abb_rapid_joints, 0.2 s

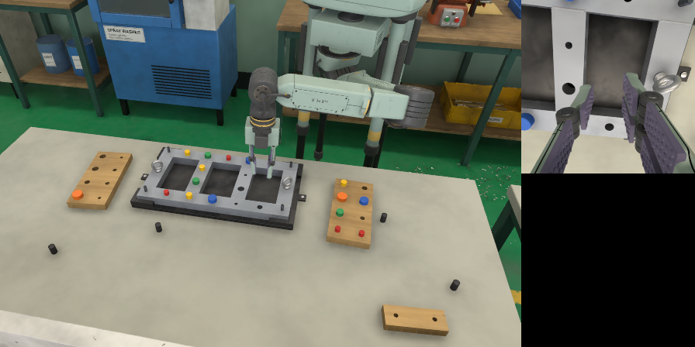R joints -54 105 74 116 70 97 91, 636 -54 104, 0 -1 -100, -39 92 -1, 30. Torso joints 572. Base. Camera 1380 324 806, -67 -34 -66, -46 89 1
MoveAbsJ [-53.6,104.8,74.0,115.9,69.6,96.9,91.5], vmax, fine, tool0;
g_MoveTo 29.9;
Set_torso [571.6];
Set_base [0.0,0.0,0.0];

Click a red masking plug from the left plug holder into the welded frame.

MoveAbsJ [-59.6,103.2,73.6,114.4,71.1,98.9,98.8], vmax, fine, tool0;
Set_base [0.0,-0.2,0.0];
